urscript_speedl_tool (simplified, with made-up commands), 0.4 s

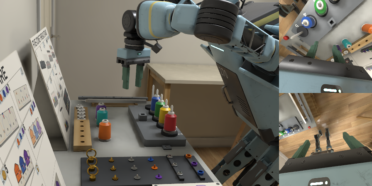R 69 47 1444, 0 100 0, -7 0 100, 110. L -8 255 1091, 0 100 1, -71 0 -71, 47. Base. Camera 383, 2 25 97, 100 -7 0

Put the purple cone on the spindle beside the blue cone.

right: speedl(in_tool([0.000, 0.000, 0.000, 0.00, 0.00, 0.00]), a=5)
right: rq_move(0)
left: speedl(in_tool([-0.102, 0.153, 0.057, 0.00, 0.02, -0.02]), a=5)
left: rq_move(145)
set_base([0.000, 0.000, 0.000])
